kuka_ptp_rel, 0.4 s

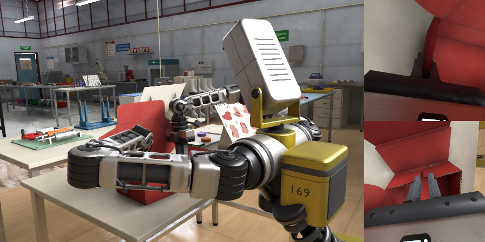R joints 119 19 -113 86 -57 82 -29, 446 -59 78, -8 2 -100, -100 3 9, 17. L joints 100 50 -96 116 -105 79 -114, 475 184 35, 41 0 -91, -3 -100 -1, 9. Torso joints 239. Base. Camera -320 743 432, 68 -71 -18, -73 -68 -3

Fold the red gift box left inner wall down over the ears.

R: PTP_REL {A1 -0.19, A2 -0.20, A3 0.00, A4 -0.48, A5 0.05, A6 0.15, A7 -0.24}
R: GRIP(19.3)
L: PTP_REL {A1 -3.05, A2 0.02, A3 -1.56, A4 -0.03, A5 -3.51, A6 -2.53, A7 0.97}
L: GRIP(7.6)
